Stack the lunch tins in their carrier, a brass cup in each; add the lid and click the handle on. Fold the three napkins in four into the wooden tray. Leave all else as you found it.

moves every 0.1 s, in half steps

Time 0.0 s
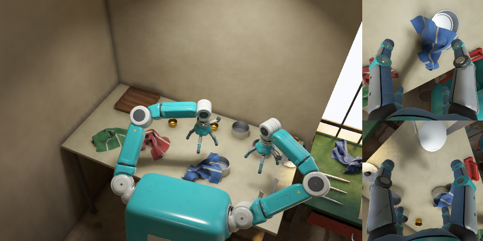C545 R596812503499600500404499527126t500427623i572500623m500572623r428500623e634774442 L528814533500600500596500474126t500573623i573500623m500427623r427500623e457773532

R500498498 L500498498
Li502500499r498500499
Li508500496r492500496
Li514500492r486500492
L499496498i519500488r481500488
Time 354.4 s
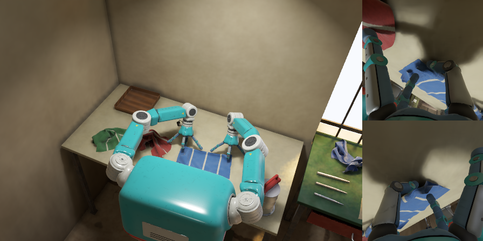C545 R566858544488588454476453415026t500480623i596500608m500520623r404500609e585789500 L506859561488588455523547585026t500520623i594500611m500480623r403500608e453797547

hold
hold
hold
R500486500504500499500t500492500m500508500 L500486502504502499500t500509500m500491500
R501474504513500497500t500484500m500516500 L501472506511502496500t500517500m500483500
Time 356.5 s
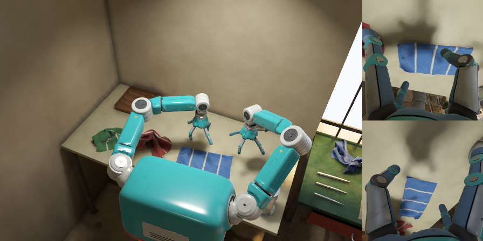C545 R584821532498600497434496425109t500439624i596500608m500561623r404500609e614744471 L526825555498600497582503557090t500552623i594500611m500448623r403500608e456775546

R514474483505512497500 L517476490505516497500
R509480488504508499500 L510484492503510497500
R505488495502504499500 L505492495
hold
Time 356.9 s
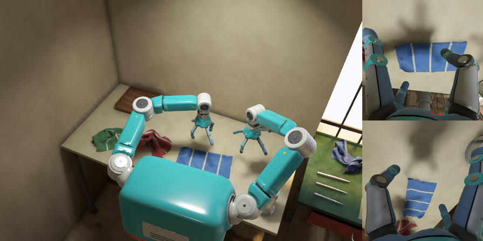C545 R586817530500600500429500430109t500439624i596500608m500561623r404500609e616742467 L529822553500600500587500549090t500552623i594500611m500448623r403500608e458773545

R499498498
hold
R499496498 L499498498500502500500t500495500i502500498m500504500
R501490494 L499502494500508500500t500487500m500512500
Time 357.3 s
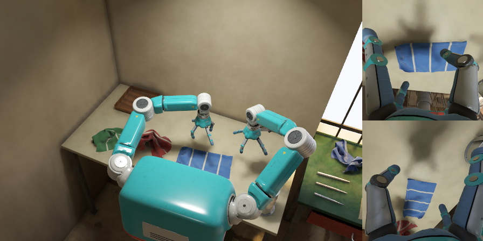C545 R586817530500600500429500430109t500439624i596500608m500561623r404500609e616741467 L529822553500600499588500548086t500549623i594500611m500450623r403500608e458773545

R504484491 L502510490500514500500
R507478487 L506518485502520500500t500491500m500512500
R509472486 L507522479502526500500t500490500m500512500
R510468484 L505526477500530500500t500494499i502500498m500509498r501500501
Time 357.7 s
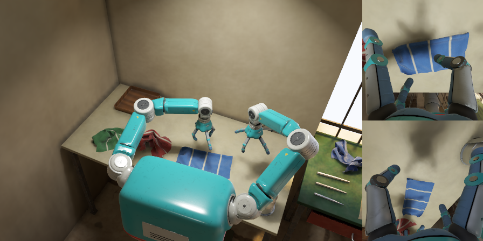C545 R588812527500600500429500430109t500439624i596500608m500561623r404500609e617740464 L530827550500600500595500533057t500535623i593500611m500464623r403500608e459775545

R511466480 L505528477500532498500t500498500i503500497m500503500r501500500
R511466480e505484477 L506530475500534498500t500496499m500506499
R511466480 L508528473500534500500t500488497i501500499m500517495r502500502
R511466480 L508530475500534500500t500497499i503500497m500504499r498500498
